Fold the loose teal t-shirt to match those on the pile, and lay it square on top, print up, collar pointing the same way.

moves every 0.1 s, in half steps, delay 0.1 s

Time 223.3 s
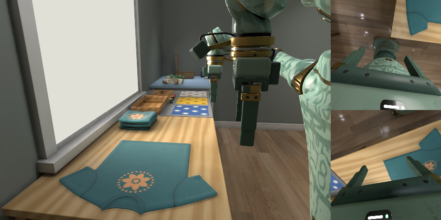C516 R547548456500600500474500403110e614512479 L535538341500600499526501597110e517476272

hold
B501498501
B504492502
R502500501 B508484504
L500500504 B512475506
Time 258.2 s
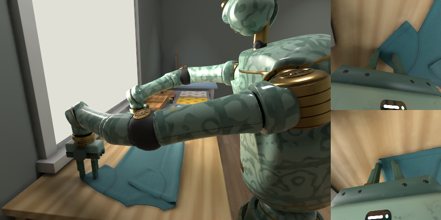C516 R468605482500600500599500485026e525532524 L434605408500600500599500485031e491544363

R505504499500500500494 L508504498500500500493
R507504500 L507506497
R507506500500500500496 L507508497500500500496
L508506498
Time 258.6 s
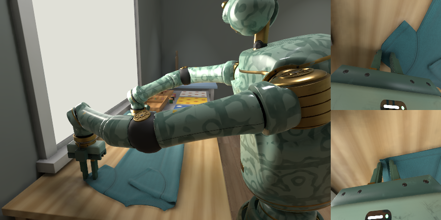C516 R469605482500600500599500485017e526533524 L435605408500600501599500485020e491545361

R505506499500500500496 L508506498500500500494
R507506500 L507506500
R507504500500500500497 L507506500498500499496
R507504500 L508506498
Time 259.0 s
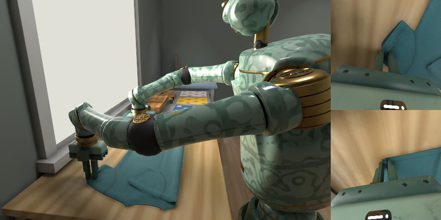C516 R470605482500600500599500485009e526533524 L437605408499600501599501485011e491545359

R507506500500500500497 L508506498500500500497
L508506498
R505504499 L507506497501500498495
L505506499
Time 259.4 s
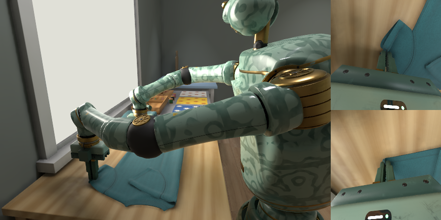C516 R471605482499600500599501485004e527533525 L438605407499600501599501485002e490546358

R504506500
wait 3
R502504501
hold
R502506501 L501504498
hold
hold
L503506499
hold
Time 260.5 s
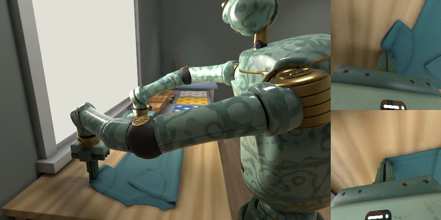C516 R471605482500600500599500485004e527533525 L438605407500600501599500485002e490546357

hold
R502504501
hold
R502506501
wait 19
R502504501
hold
R502506501
hold
hold
hold
L501508498
hold
L501506498498500499500
hold
hold
hold
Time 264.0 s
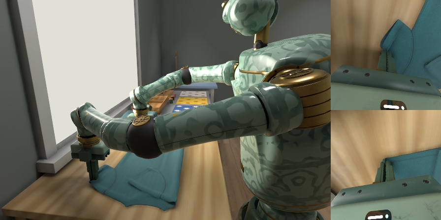C516 R471605482500600500599500485004e527533525 L438605407500600501599500485002e490546357

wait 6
R502502501 L503498499
R503500499499500502500 L504490498499500502500
R503496499 L505482499
R504490500501502503500 L508476498501500503500
R504488500501500505500 L511472497501500503500
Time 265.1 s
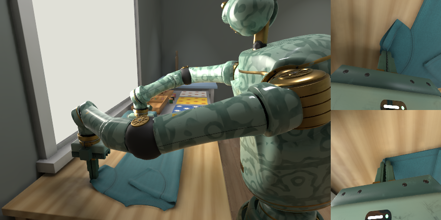C516 R471605482499600500599501485004e528533526 L439604407499600500599501485002e490545356

R504488500501500505500 L514470497500500504500
R505486499500500507500 L515470498501500505500
R505486499502500508500 L518470497501500505500
R508484498501500510500 L524466496501500505500
